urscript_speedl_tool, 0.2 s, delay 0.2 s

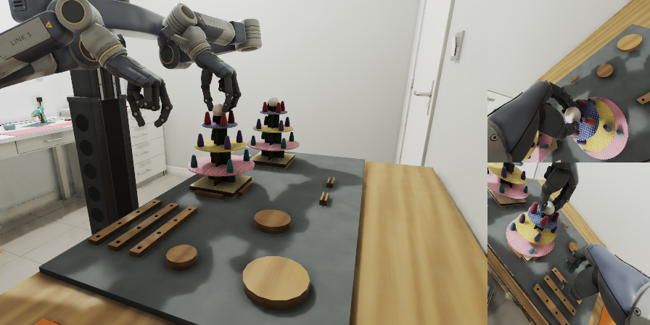R -208 107 655, 0 100 0, 100 0 -5, 23, tips 15 27 125, 23 65 125, 6 66 125, -10 41 66, -22 39 59. L -63 90 775, 0 100 0, -92 0 38, 30, tips 14 -22 125, 24 -66 126, 7 -68 126, -10 -42 59, -21 -41 54. Base. Camera 326, 0 30 95, 100 0 0

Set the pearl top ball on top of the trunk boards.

speedl(in_tool([0.000, 0.000, 0.000, 0.00, 0.00, 0.00]), a=5) # right
rq_move(192) # right
set_thumb([0.000, 0.000, 0.000]) # right
set_index([0.000, 0.000, 0.000]) # right
set_middle([0.000, 0.000, 0.000]) # right
set_ring([0.000, 0.000, 0.000]) # right
set_little([0.000, 0.000, 0.000]) # right
speedl(in_tool([0.000, 0.000, 0.000, 0.00, 0.00, 0.00]), a=5) # left
rq_move(153) # left
set_thumb([0.000, 0.000, 0.000]) # left
set_index([0.000, -0.023, 0.000]) # left
set_middle([0.000, -0.006, 0.000]) # left
set_ring([0.002, -0.001, 0.007]) # left
set_little([-0.002, 0.000, 0.011]) # left
set_base([0.000, 0.000, 0.00])
